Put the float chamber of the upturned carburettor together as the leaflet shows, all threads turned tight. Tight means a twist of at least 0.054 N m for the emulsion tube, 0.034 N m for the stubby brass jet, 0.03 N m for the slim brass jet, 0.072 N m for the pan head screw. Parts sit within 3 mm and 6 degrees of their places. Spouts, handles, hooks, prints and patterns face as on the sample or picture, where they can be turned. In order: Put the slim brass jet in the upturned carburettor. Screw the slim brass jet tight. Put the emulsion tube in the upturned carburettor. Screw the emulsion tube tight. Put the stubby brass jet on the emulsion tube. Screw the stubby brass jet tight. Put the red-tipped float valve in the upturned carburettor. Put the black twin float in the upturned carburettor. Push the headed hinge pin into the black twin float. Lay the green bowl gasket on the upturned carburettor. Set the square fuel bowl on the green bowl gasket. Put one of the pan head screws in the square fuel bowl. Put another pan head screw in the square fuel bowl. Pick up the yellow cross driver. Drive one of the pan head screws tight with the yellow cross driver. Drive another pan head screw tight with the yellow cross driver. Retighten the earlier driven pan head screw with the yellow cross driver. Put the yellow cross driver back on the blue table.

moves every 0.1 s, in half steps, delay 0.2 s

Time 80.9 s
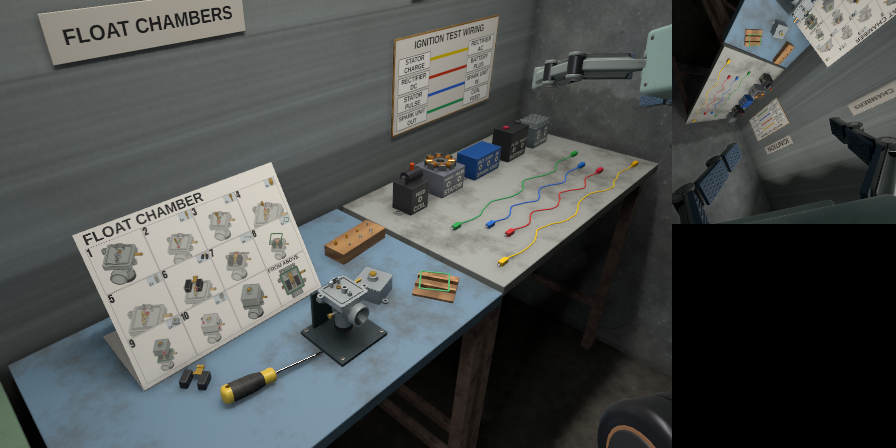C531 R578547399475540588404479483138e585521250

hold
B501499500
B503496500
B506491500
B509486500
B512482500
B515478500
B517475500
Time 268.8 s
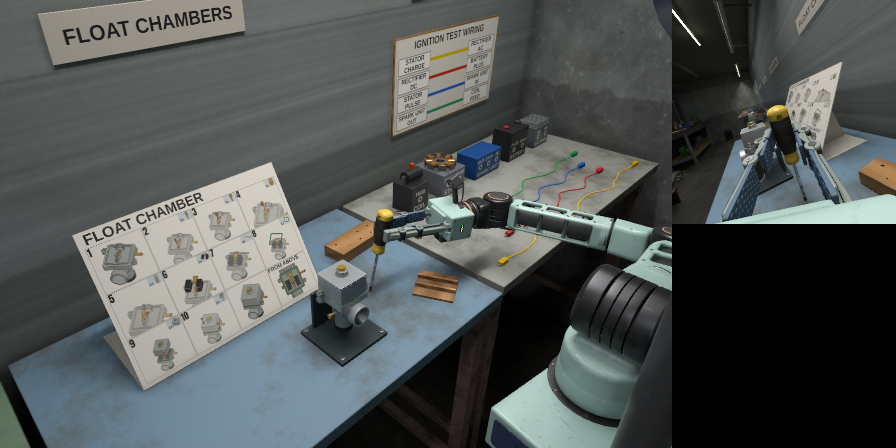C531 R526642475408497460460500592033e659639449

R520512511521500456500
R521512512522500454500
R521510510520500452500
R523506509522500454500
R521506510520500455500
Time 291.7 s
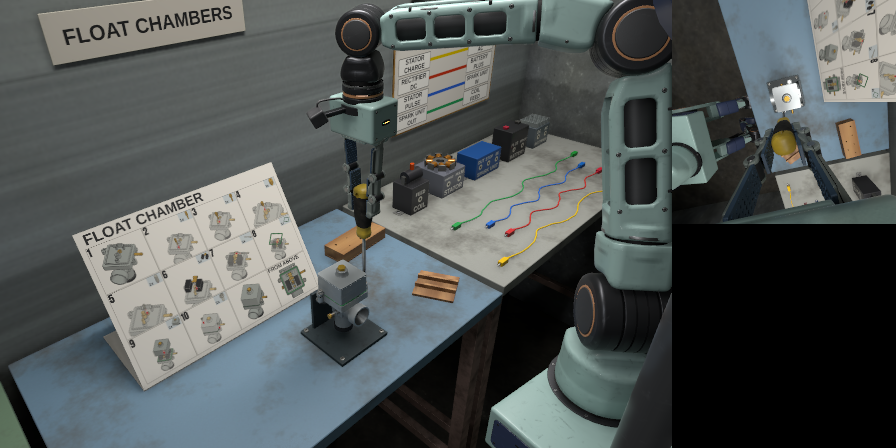C531 R512606442500600500446500584031e594535411

R503508501502618499500e489492474
R503508501501618497500
R501508502501616497500
R502508499501616497500
R502508499502618499500
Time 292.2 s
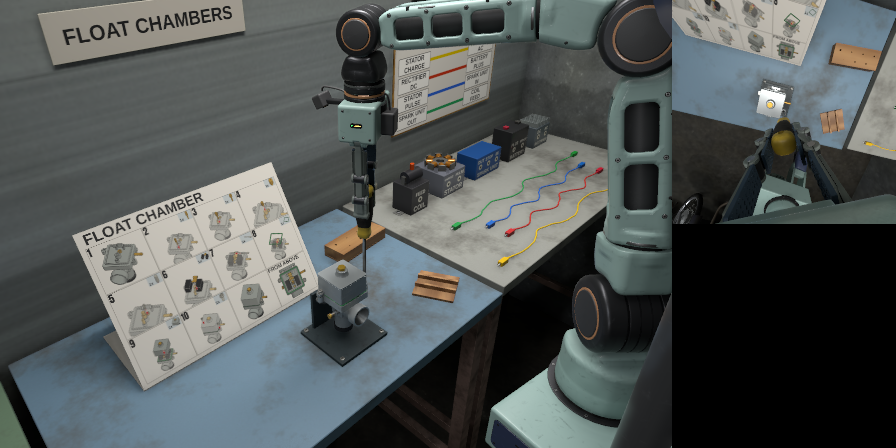C531 R512606442500600499550501587031e591533405

R502508499502618499500
R502508499501618497500
R502508499499618498500
R502508499499618498500
R502508499501616497500
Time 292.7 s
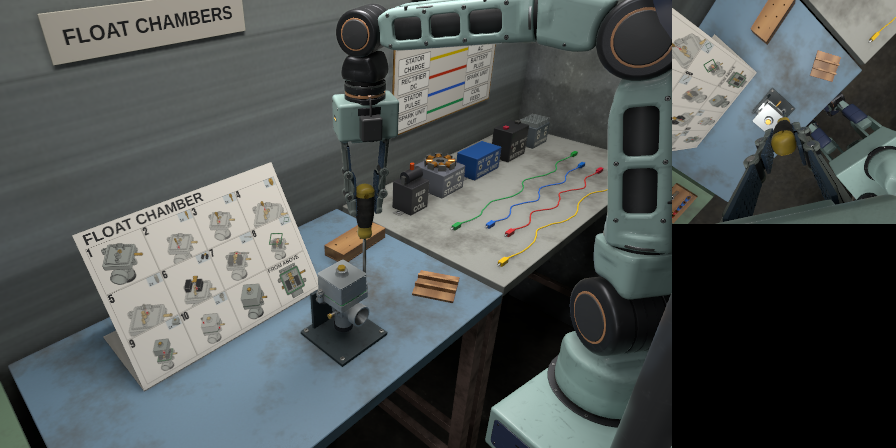C531 R512606441500600499600500496031e590533400

R500508500501618497500
R502508499499618498500
R502508499499610498500
R499508498501570497500
hold
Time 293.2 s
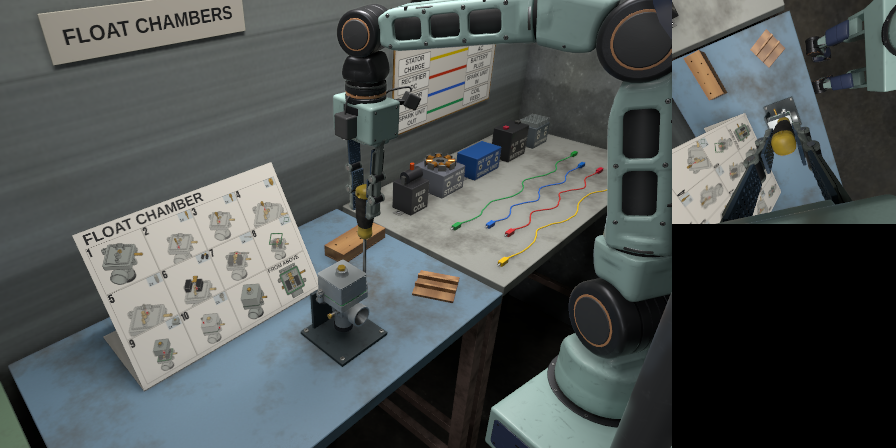C531 R512606441499600500544500410031e589532398

R501508502499506498500
R503508501
R502506499
R502498499
R503486501499492498500
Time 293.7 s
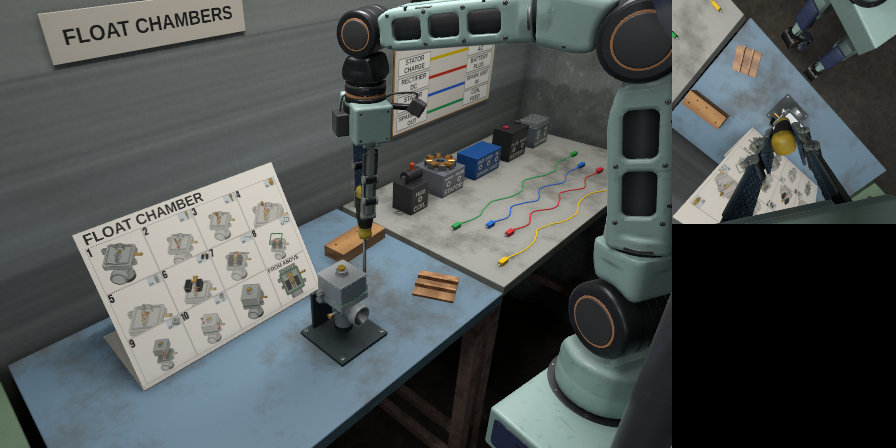C531 R512606441499600500525500403031e589532398

R504470502499452498500e504502509
R502460503500408500500e504502512
R502460503500390500500e504502509
R497462499498386501500
R488466496500386500500
